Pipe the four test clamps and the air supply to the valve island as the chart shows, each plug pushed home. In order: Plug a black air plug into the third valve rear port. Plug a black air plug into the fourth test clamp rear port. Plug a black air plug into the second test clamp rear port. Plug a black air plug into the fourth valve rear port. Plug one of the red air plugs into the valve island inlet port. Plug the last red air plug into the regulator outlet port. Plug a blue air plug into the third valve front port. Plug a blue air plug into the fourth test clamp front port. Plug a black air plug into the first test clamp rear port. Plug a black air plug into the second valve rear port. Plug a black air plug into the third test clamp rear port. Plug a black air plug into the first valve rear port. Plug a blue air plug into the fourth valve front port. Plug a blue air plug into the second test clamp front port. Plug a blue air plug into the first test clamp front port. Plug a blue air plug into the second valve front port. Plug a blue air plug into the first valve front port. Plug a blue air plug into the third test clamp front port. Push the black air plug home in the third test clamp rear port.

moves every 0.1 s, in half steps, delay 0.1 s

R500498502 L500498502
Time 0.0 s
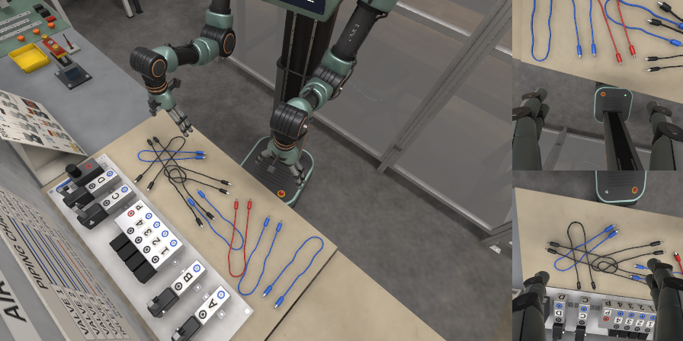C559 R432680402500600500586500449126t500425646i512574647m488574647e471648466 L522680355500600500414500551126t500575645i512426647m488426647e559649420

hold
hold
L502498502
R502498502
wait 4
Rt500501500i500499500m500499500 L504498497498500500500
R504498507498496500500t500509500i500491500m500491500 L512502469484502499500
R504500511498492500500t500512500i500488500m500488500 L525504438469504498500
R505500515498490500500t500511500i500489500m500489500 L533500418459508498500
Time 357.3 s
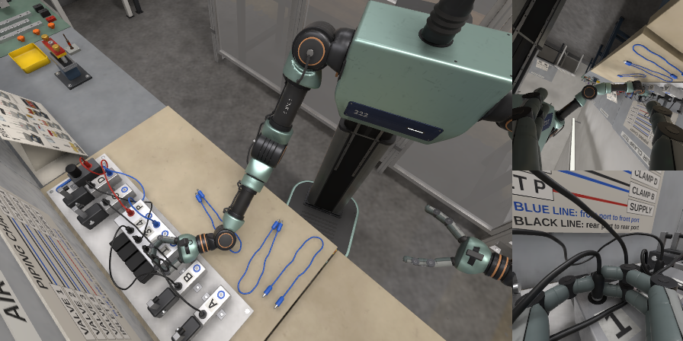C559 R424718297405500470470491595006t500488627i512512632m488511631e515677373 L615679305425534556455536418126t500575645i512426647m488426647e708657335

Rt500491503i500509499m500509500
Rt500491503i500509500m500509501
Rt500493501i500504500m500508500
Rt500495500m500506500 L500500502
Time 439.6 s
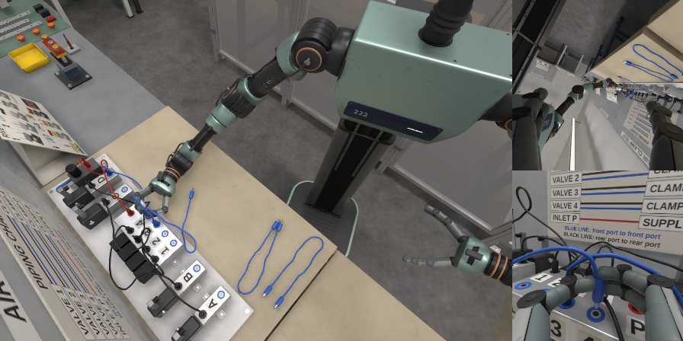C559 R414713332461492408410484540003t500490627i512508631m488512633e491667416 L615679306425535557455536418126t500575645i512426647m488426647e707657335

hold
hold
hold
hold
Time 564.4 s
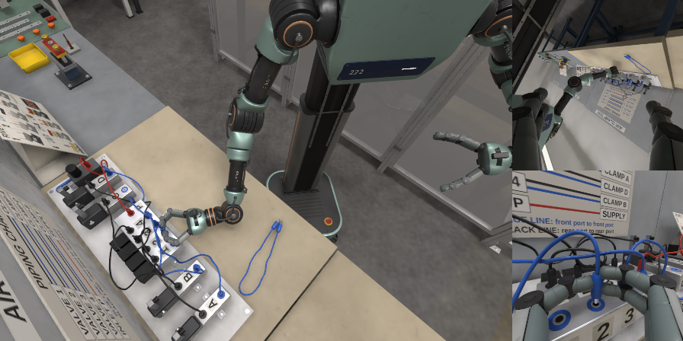C559 R429716319404498471471492595006t500487628i512510630m488511631e496662392 L635660353407535512502536407126t500575645i512426647m488426647e701638425

R498510502
R498512502t500514492i500488493m500486492
R500516502t500516490i500487492m500485491
R500518502502500498500t500517489i500485491m500483490
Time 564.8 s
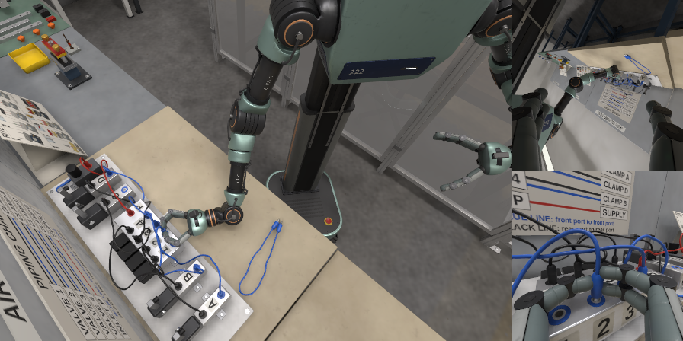C559 R429717319404497471471492595006t500487628i512510630m488511631e497662390 L636660353407534512502536407126t500575645i512426647m488426647e701638425

R503520504t500518488m500483489
R503524504m500482489
R503528504
R503532506
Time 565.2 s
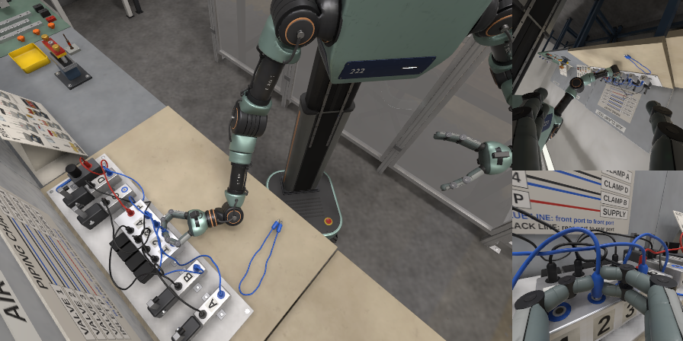C559 R429718319404497471471492595006t500488628i512511630m488511631e498662388 L636660353407534512502536407126t500575645i512426647m488426647e700638425

R505536505
R505540505
R493506497500500498500
R493506497502500498500
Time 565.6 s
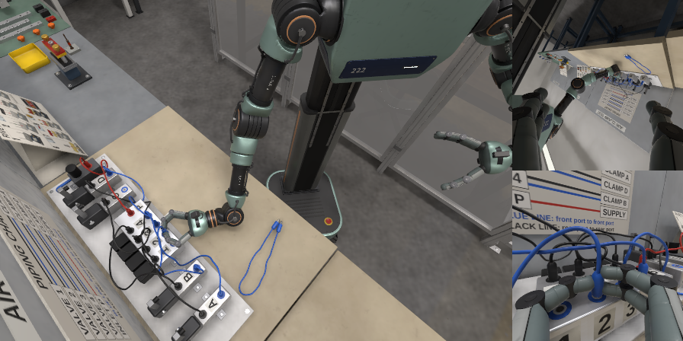C559 R429718319405496471471492595006t500488628i512511631m488511632e498662386 L637660354407534512502536407126t500575645i512426647m488426647e700639425

hold
L498498498
hold
hold
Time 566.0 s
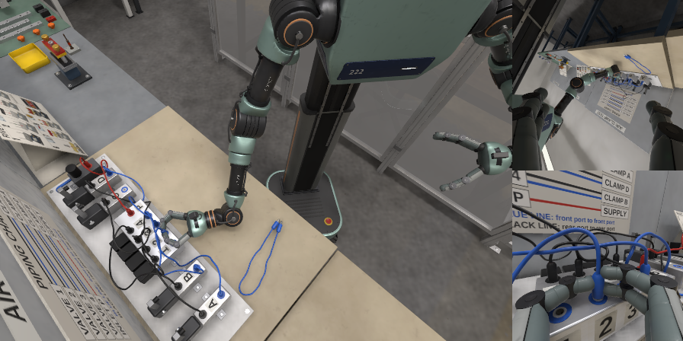C559 R429718318404497470471492595006t500488628i512511631m488512632e497662388 L636660353407534512502536407126t500575645i512426647m488426647e701638425

hold
R498508500
R498512502
R499516504
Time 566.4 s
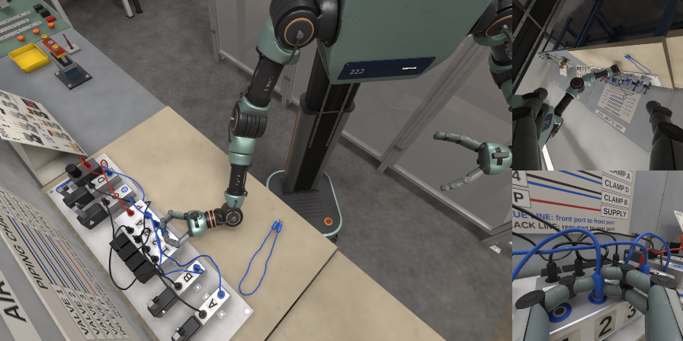C559 R429718318405497470471492595006t500488628i512511631m488512632e498662388 L636660353407534512502536407126t500575645i512426647m488426647e701638425

R499522504
R499526504
R501526504i500483490
R503528506
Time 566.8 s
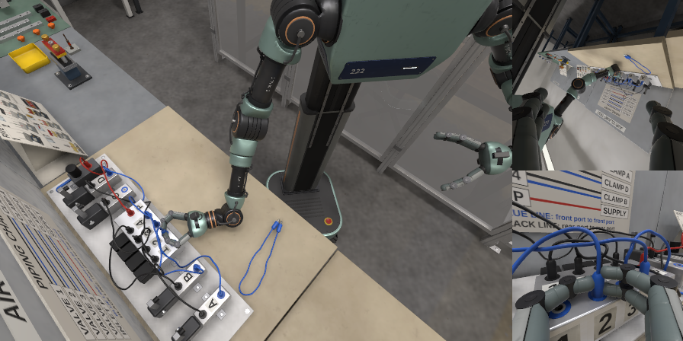C559 R429719318405496470471492595006t500488628i512511631m488511632e498662385 L636660353407534512502536407126t500575645i512426647m488426647e701638425

R503532506
R503536506
R505540505
R505544507
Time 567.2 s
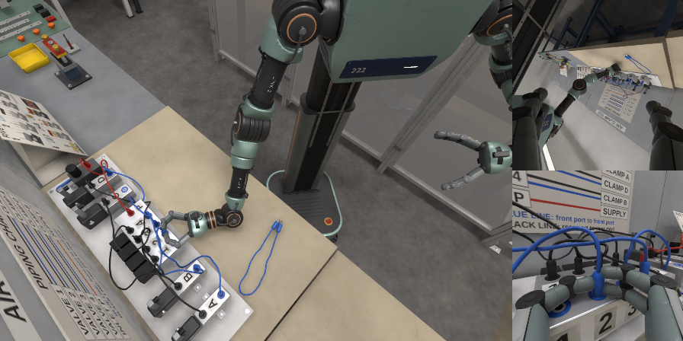C559 R429719318405495471471492595006t500488628i512512632m488512632e499662382 L637660354407534511502536407126t500575645i512426647m488426647e700638425

R493508495502500498500
R493508495502500498500
R493510495
hold
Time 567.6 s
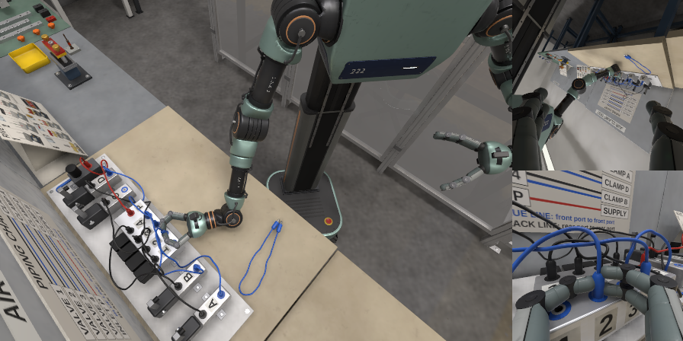C559 R428719318405495471471492595006t500489627i512512632m488512631e498662384 L636660353407534512502536407126t500575645i512426647m488426647e700639425

hold
hold
R495504497
hold
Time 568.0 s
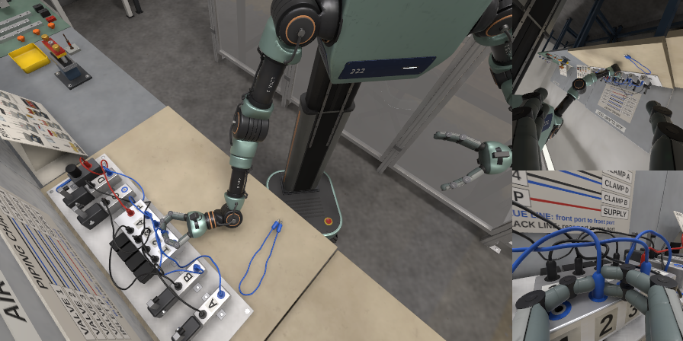C559 R428719318405495471471492595006t500489627i512512632m488512631e499662383 L636660353407534512502536407126t500575645i512426647m488426647e701638425

hold
hold
hold
R498502498
L496500499
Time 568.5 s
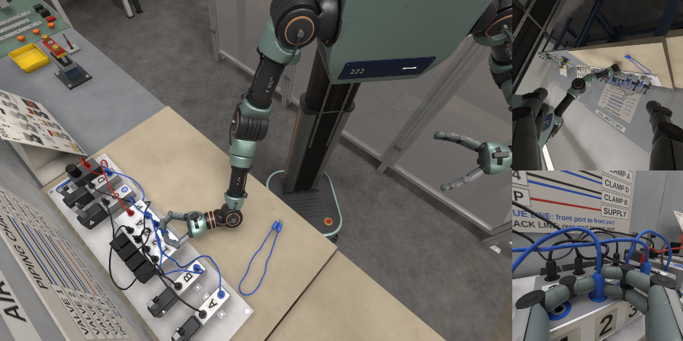C559 R428719318405495470471492595006t500489627i512511632m488512631e498662384 L636660353407534512502536407126t500575645i512426647m488426647e701638425

R496502499500500500500
hold
Rt500515491i500484490m500482490
Rt500507495i500492494m500491494
Rt500496501i500503498m500502498
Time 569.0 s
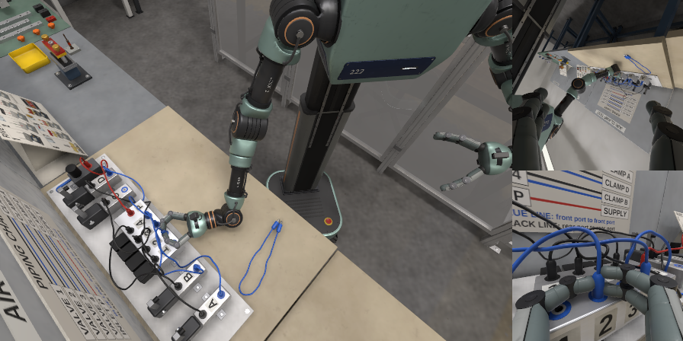C559 R428719318405495470471491595006t500489628i512511632m488512631e498662385 L636660353407534512502536407126t500575645i512426647m488426647e700638425

Rt500491502i500508499m500508499
Rt500490502i500509499m500508499
Rt500492502i500508500m500508500
Rt500497501i500503500m500504501
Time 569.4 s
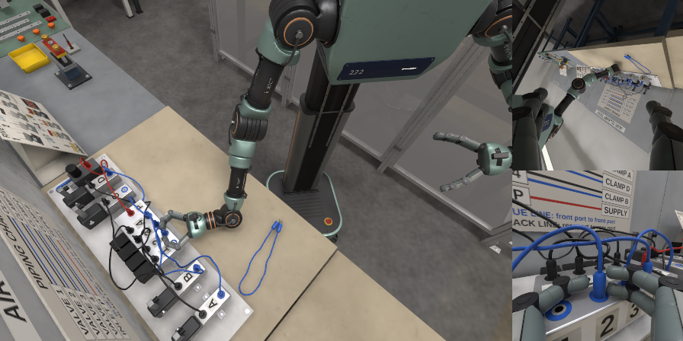C559 R428720318405496470471492595022t500480629i512519630m488519630e498662385 L635660352407535512502536407126t500575645i512426647m488426647e700638425

hold
Ri500499500
Rm500499500
hold
hold
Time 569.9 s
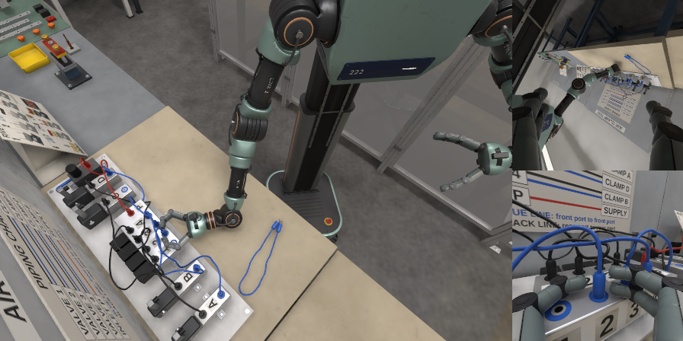C559 R428720318405495470471492595025t500478630i512521630m488521631e498662385 L636660353407535512502536407126t500575645i512426647m488426647e701638425

R520500506498500500500m500499500
R543500514
R567490521
R583474527
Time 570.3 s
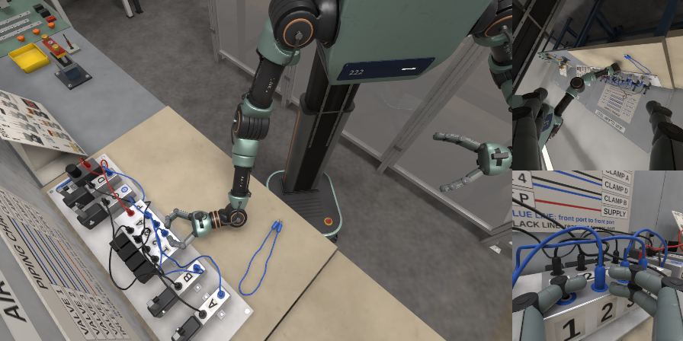C559 R434720319405495470471492595025t500478630i512520630m488521631e500663387 L635660352407535512502536407126t500575645i512426647m488426647e701638425

R592460531
R592456533498500500500t500496500i500504501m500504500
R574464524489502496500t500488501i500513502m500513501
R550476515480504492500t500485507i500521513m500521513
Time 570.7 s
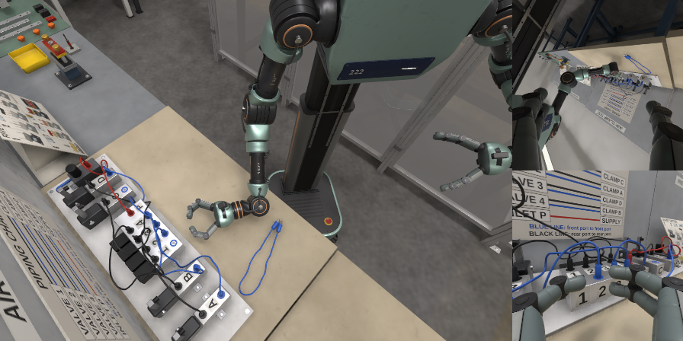C559 R453712325404496471471494596029t500476630i512522631m488522631e506665403 L636660353407534512502536407126t500575645i512426647m488426647e701638425

R530488506471504485500t500481515i500517514m500517514
R517496503464506483500
R515498501455508476500i500506505m500506505
R515498503448510474500
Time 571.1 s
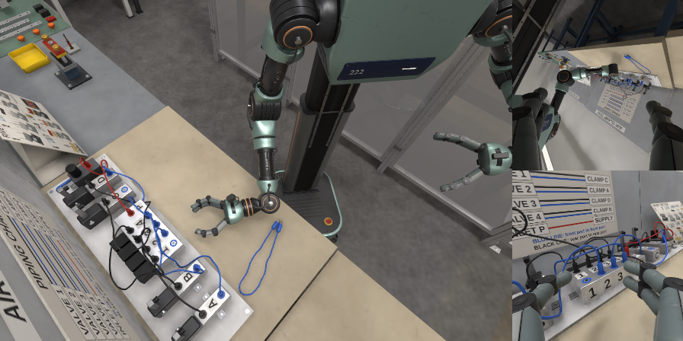C559 R459710327403501475476518595069t500456644i512542645m488542645e511665407 L636661353407534512502536407126t500575645i512426647m488426647e700638425

R517500503444512472500
R517500503444512472500t500499499
R517498503444514472500t500499500
R517498503444516472500
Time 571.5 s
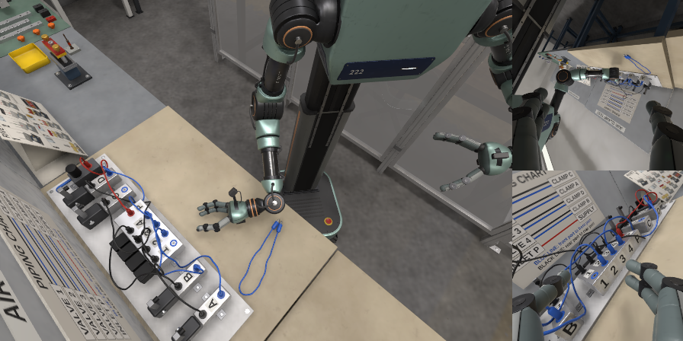C559 R463710327403512480491558581074t500455645i512545646m488545647e513665408 L636661353407534512502536407126t500575645i512426647m488426647e700638425

R517498503442516473500
R517500503442518473500
R517500503444520474500
R519498502444520474500
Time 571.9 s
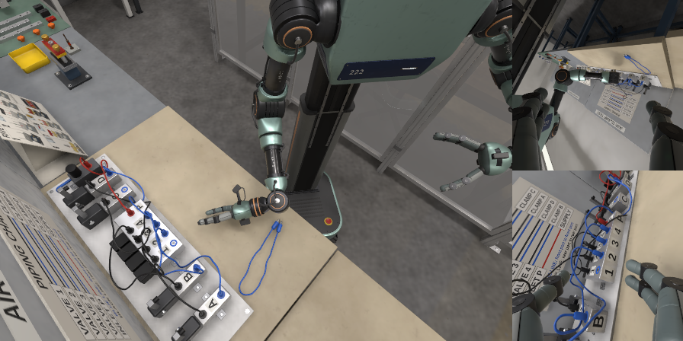C559 R467710327404525485515586549074t500454646i512545647m488545647e514665409 L636661353407534512502536407126t500575645i512426647m488426647e700638425

R519498502444520474500
R517500503444522474500
R517500503446524474500
R519500502446526474500
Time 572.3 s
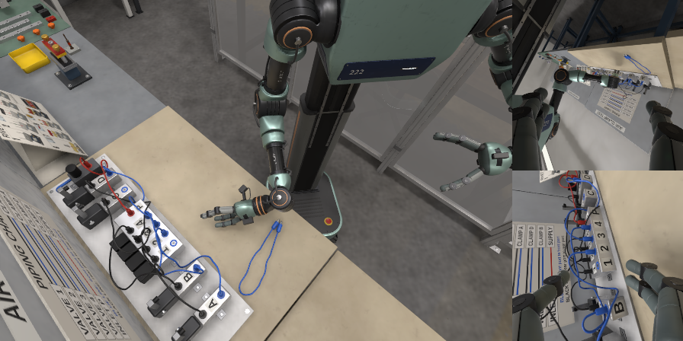C559 R471711328408537487536593508074t500454646i512545647m488545647e515665410 L636661353407534512502536407126t500575645i512426647m488426647e700638425

R519498502446528474500
R519498504446530474500
R519500504446532474500
R519502502448532475500
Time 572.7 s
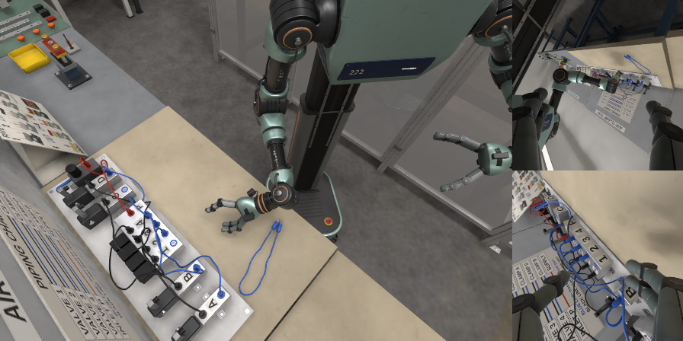C559 R475711328414550489550579464074t500454646i512545647m488545647e515665411 L636661353407534512502536407126t500575645i512426647m488426647e700638425

R519500502450532475500
R519500502450534475500
R521500502450536475500
R521502504452538475500
